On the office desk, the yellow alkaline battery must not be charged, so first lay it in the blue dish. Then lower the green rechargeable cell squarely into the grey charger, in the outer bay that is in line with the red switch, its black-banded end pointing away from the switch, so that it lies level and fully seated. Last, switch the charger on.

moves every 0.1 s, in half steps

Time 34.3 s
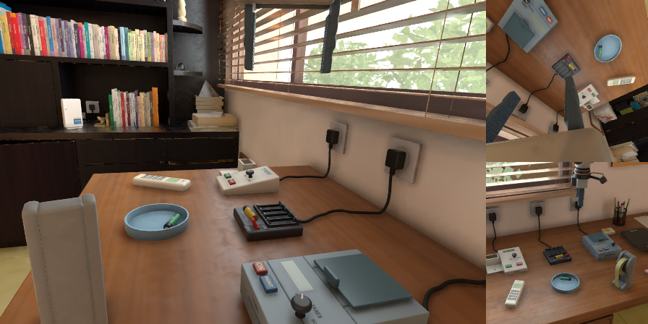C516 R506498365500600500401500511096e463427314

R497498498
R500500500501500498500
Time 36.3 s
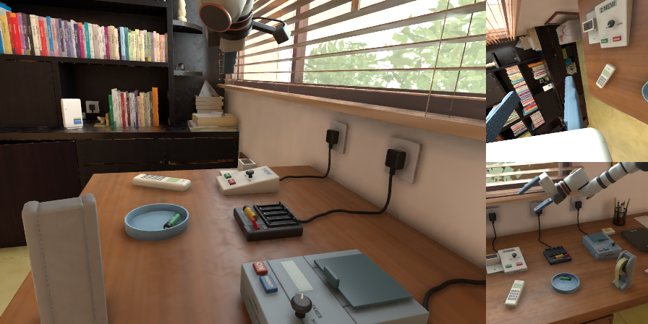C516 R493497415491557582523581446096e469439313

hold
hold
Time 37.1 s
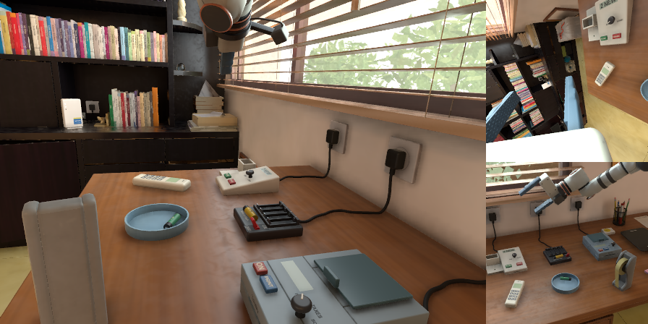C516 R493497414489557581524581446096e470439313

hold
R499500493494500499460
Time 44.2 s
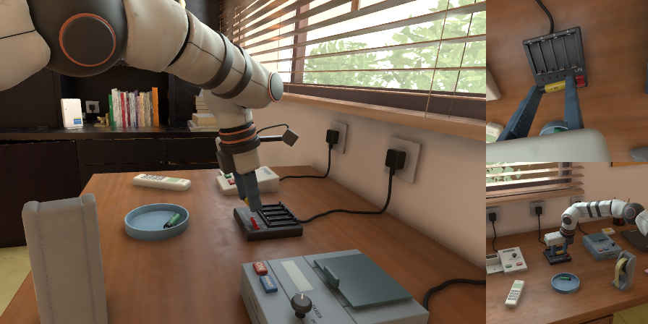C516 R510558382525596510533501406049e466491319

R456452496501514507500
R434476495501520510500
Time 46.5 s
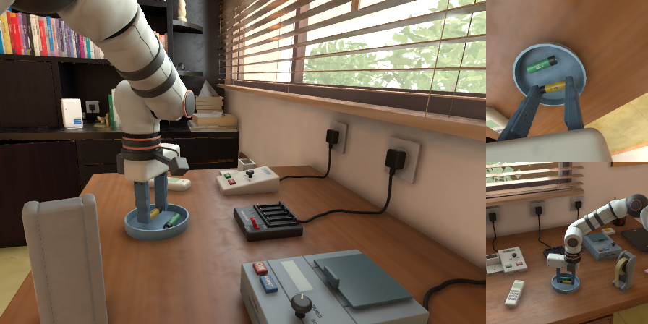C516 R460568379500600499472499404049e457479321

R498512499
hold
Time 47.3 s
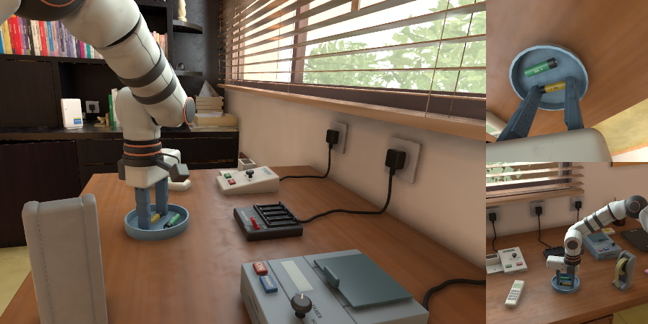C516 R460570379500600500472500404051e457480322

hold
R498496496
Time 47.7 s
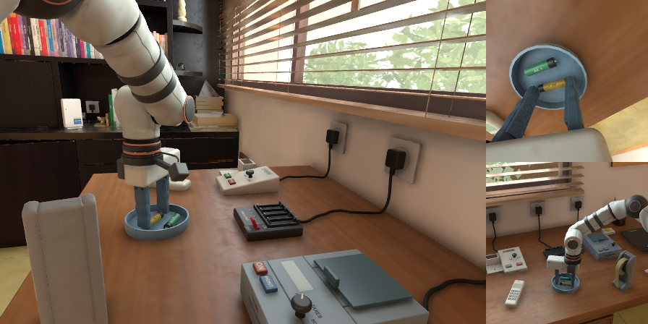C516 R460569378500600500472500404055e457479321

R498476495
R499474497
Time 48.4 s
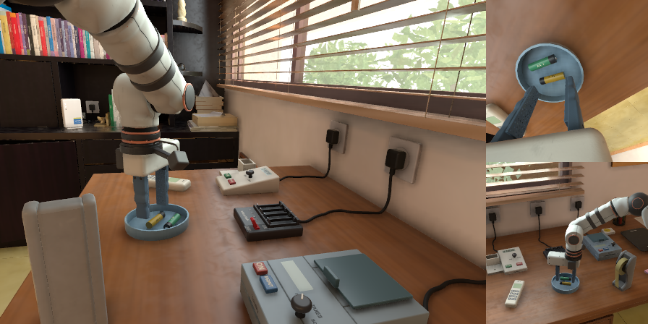C516 R460564378500600500472500404055e457477320

R498486499500504500462
R500474500500510500500
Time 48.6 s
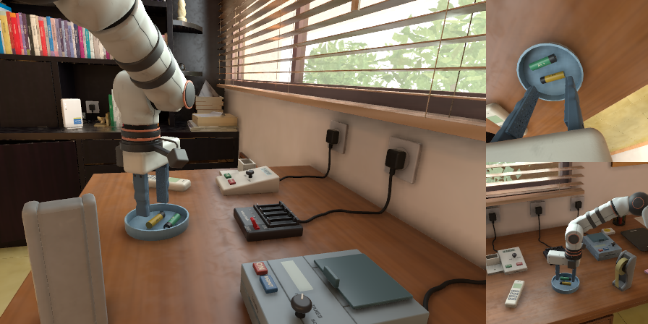C516 R460562378500600500470500405055e457477319

R503476502500524500500
R507484504499542502500
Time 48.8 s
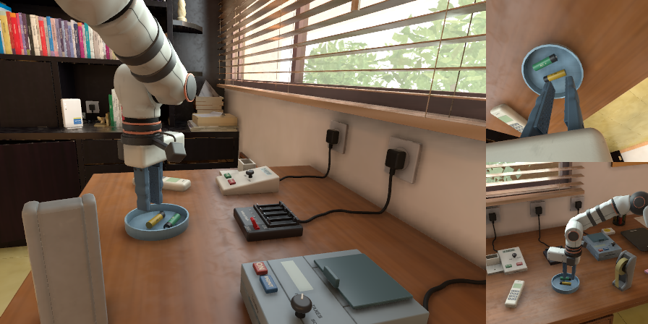C516 R460560378500600500459499409017e457476319

R511492509498556503500
R513496510496564502500
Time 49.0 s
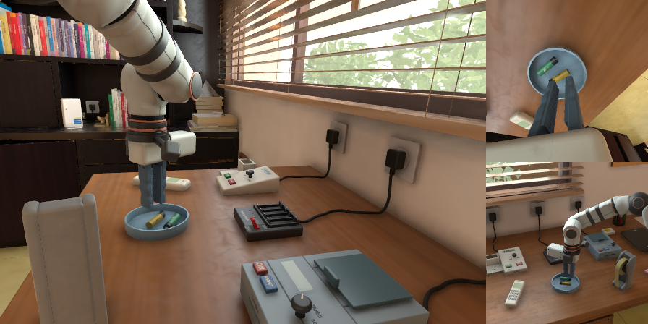C516 R462560380498600499439498421017e457477319

R512498507495568502500
R512498507495568502500
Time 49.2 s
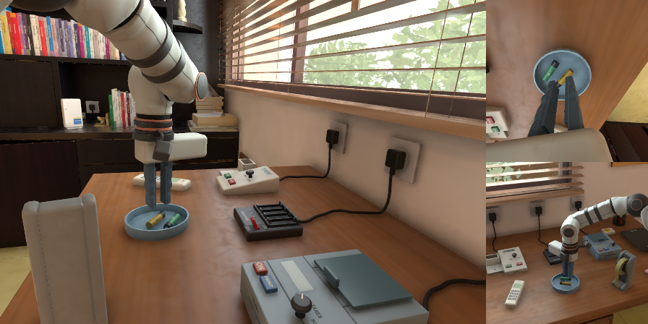C516 R464559381496600497421496439017e457478320

R514498508495568502500
R513498510495568502500
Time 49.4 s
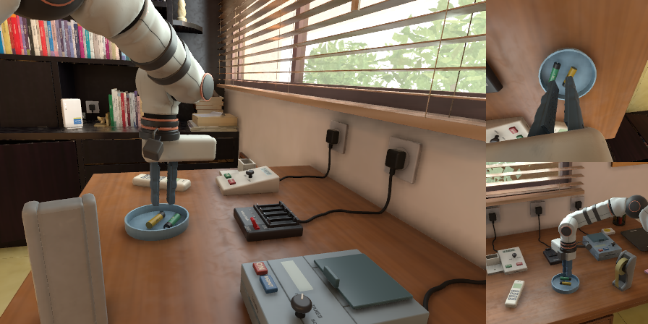C516 R465559382495600497408494462017e457480322

R511498509495568502500
R511498509494566499500
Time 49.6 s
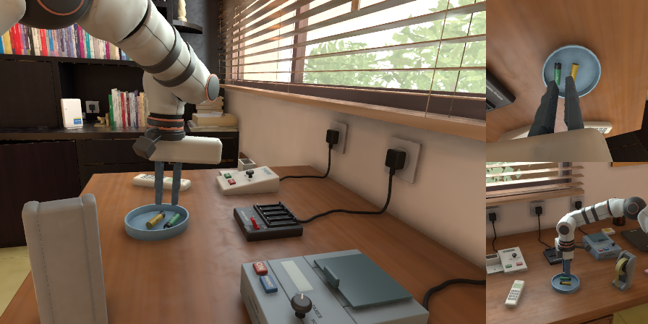C516 R467559383493600496401493488017e457481323

R512500507494560499500
R510504506495550502500
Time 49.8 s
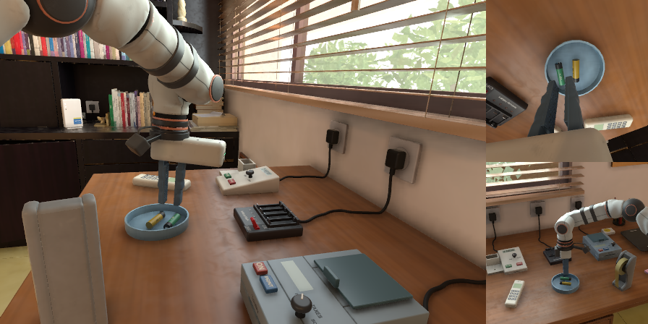C516 R468560384492600495401493510017e457483324

R507510504497532501500
R504516500498514499500
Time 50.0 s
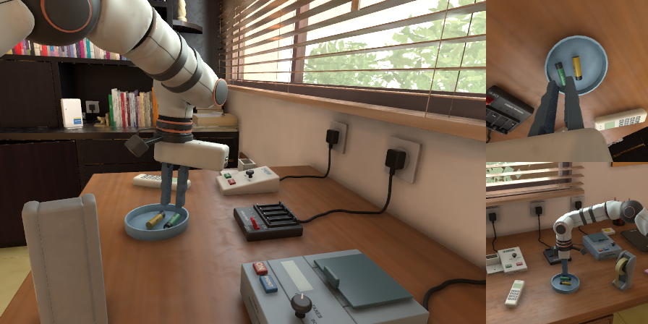C516 R469561384491600495402493520017e457485325

R501514498498504499500
hold
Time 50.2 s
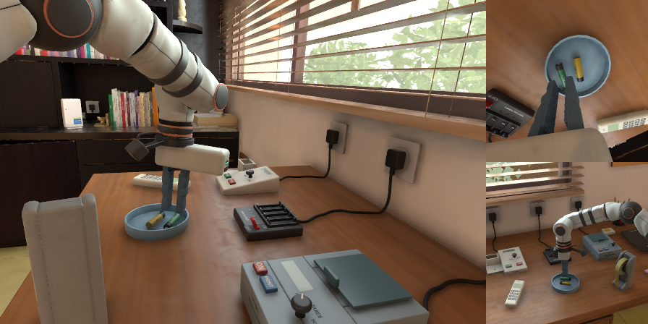C516 R469563384491599494403493521017e457486326

R498500499
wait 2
R497506498
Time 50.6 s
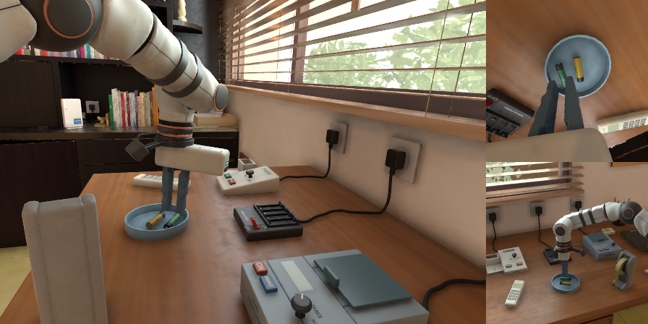C516 R469563384492599494402493521017e457486326

R497516498
R498524499
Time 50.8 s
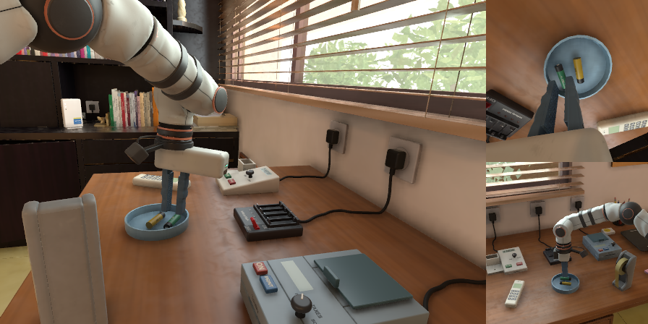C516 R469565384492599494402493521017e457487326

R497526498
R497520498
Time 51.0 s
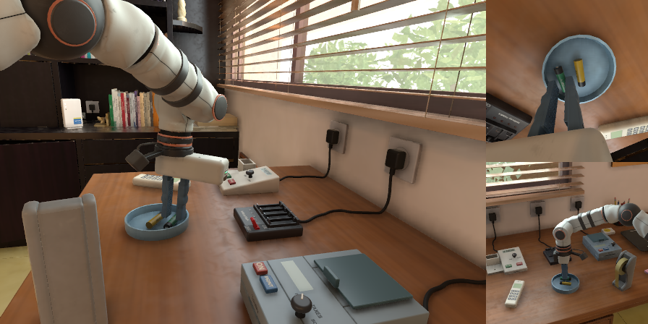C516 R469568384492599494402493521017e457488327

R497514498
R498506499
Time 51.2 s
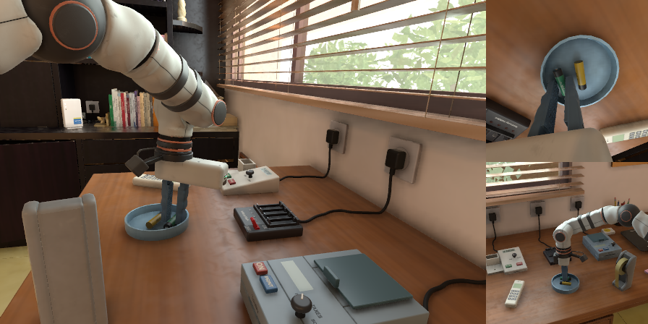C516 R469570384492599494402493521017e457489328

hold
hold
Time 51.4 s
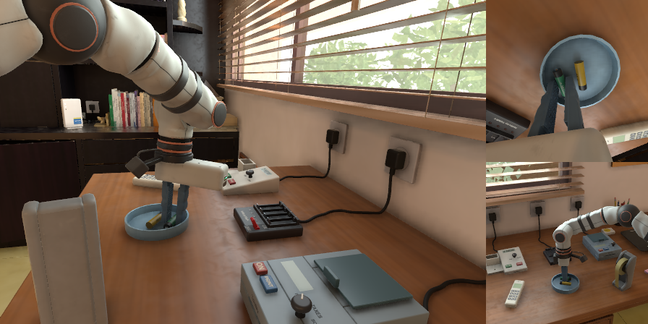C516 R469570384492599494402493521017e457489328

R498498499500502500483
hold
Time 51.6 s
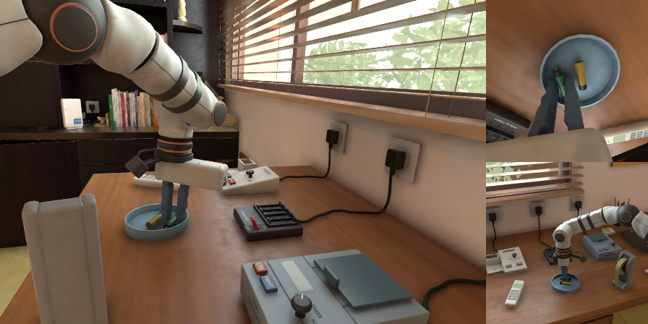C516 R469570384491599494403493521017e457489328

hold
hold
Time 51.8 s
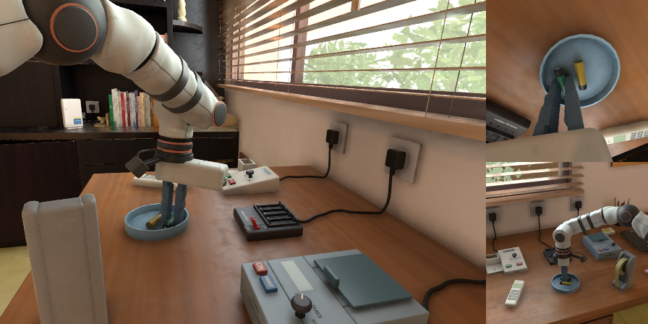C516 R469570384491599494403493522012e457489328

R498496496
R498484496
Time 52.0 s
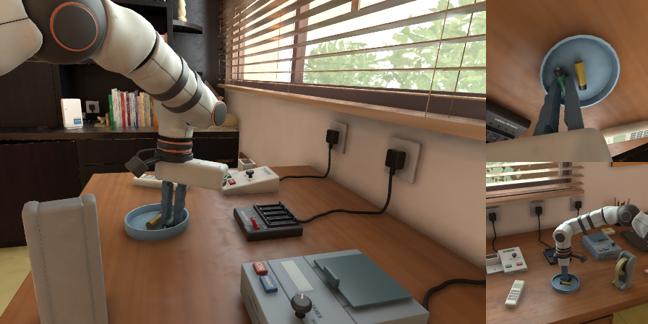C516 R469569384491599494403493522012e457489328

R499470497501498498500
R502454497501492498500
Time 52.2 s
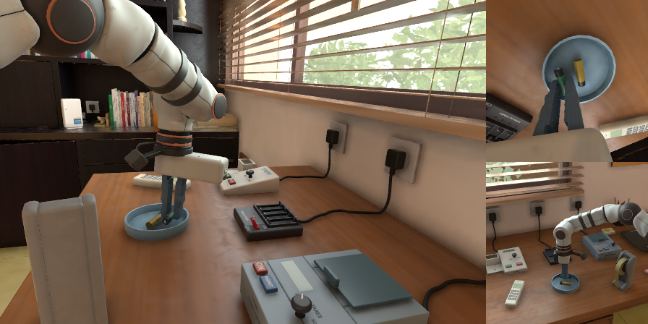C516 R469565384492600495402493520012e457487327

R506448494502484501500
R517464487503468499500
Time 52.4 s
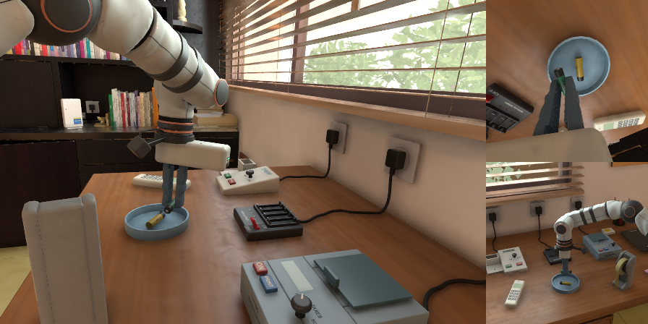C516 R470560383492600495401493512012e458485325

R527488481504452498500
R531498478505442496500
